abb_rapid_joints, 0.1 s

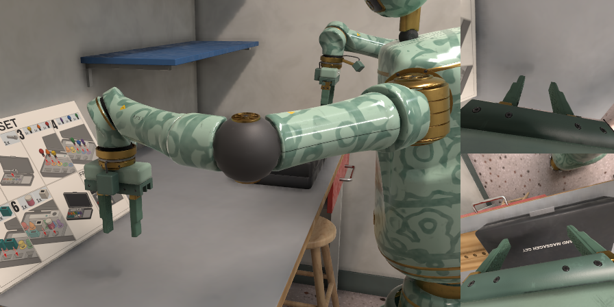R joints 104 103 -73 131 -124 124 -14, 335 -441 188, 7 0 -100, 0 100 0, 110. L joints 97 51 -81 79 122 -114 -25, 590 362 96, -1 1 -100, -100 1 1, 47. Torso joints 217. Base. Camera 136 1093 469, 31 -91 -27, -95 -31 -1
T_ROB_R: MoveAbsJ [104.3,102.7,-72.7,130.8,-123.9,124.4,-14.4], vmax, fine, tool0;
T_ROB_R: g_MoveTo 109.9;
T_ROB_L: MoveAbsJ [96.7,51.2,-80.8,79.1,122.4,-114.4,-25.1], vmax, fine, tool0;
T_ROB_L: g_MoveTo 47.3;
Set_torso [217.2];
Set_base [0.0,0.0,0.0];

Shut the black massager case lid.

Stop;
